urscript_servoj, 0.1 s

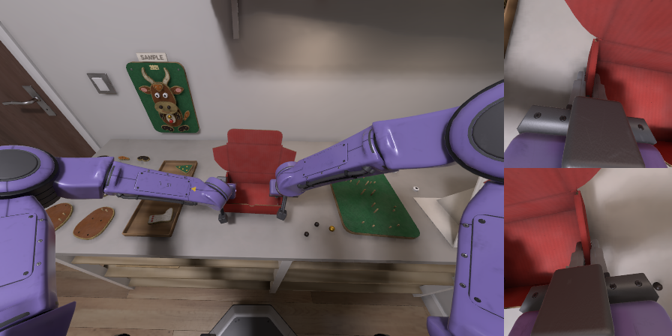R joints 144 4 27 116 -69 -30 95, 513 -107 39, 43 -1 -90, -4 -100 -1, 13. L joints 116 32 52 119 -111 -70 120, 545 102 35, 68 0 -74, -4 -100 -4, 13. Torso joints 643. Base. Head 0 45. Camera 130 0 562, 71 0 -71, 0 -100 0
servoj([2.5219, 0.0662, 0.4628, 2.0238, -1.2018, -0.5268, 1.6661]) # right
rq_move(219) # right
servoj([2.0167, 0.5549, 0.9053, 2.0704, -1.9399, -1.2223, 2.0869]) # left
rq_move(220) # left
set_torso([0.643])
set_base([0.000, 0.000, 0.0000])
set_head([0.0001, 0.7863])

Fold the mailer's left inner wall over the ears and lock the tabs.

servoj([2.5117, 0.0642, 0.4632, 2.0169, -1.2001, -0.5311, 1.6564]) # right
rq_move(255) # right
servoj([2.0116, 0.5398, 0.8994, 2.0649, -1.9551, -1.2513, 2.1201]) # left
rq_move(255) # left
set_base([0.000, 0.000, 0.0004])
